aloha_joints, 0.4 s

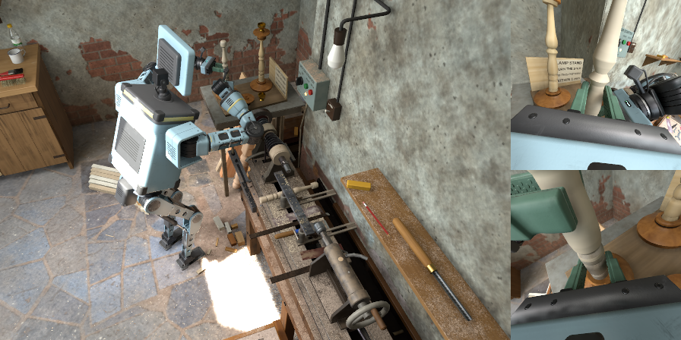R joints 106 23 -65 117 47 -71 47, 530 47 1130, 65 59 -49, 67 -74 1, 34. L joints 101 47 -55 120 70 -30 19, 524 48 1231, 50 -86 -3, -86 -50 -2, 27. Torso joints 416. Base. Camera -635 -1521 2450, 46 52 -72, 75 -67 -1
[1.760, 0.822, -0.962, 2.101, 1.224, -0.516, 0.339, 0.25, 1.851, 0.403, -1.128, 2.034, 0.817, -1.235, 0.829, 0.31, 0.416, 0.000, 0.000, 0.000]

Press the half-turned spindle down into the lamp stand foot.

[1.742, 0.810, -0.949, 2.120, 1.128, -0.556, 0.432, 0.00, 1.846, 0.417, -1.135, 2.018, 0.862, -1.193, 0.777, 0.00, 0.416, 0.000, 0.000, 0.000]
